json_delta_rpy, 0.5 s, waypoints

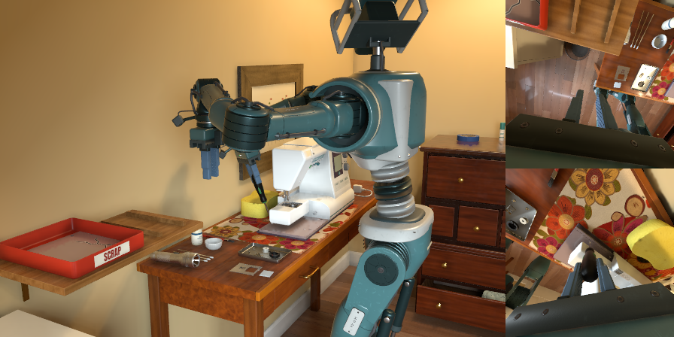R 512 -190 950, -27 -17 -95, 79 -60 -11, 25. L 359 328 1095, 1 0 -100, 1 -100 0, 24. Base. Camera -365 1397 1382, 48 -85 -21, -87 -49 -2

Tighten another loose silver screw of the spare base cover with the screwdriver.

{"right": {"position": {"x": -1.8, "y": 0.1, "z": 1.7}, "rotation": {"roll": 17.5, "pitch": 2.1, "yaw": 55.4}, "grip": 0.00}, "left": {"position": {"x": -0.2, "y": -0.3, "z": -0.1}, "grip": 0.23}, "base": {"forward": -0.2, "left": -0.1, "turn_left": 0.0}}
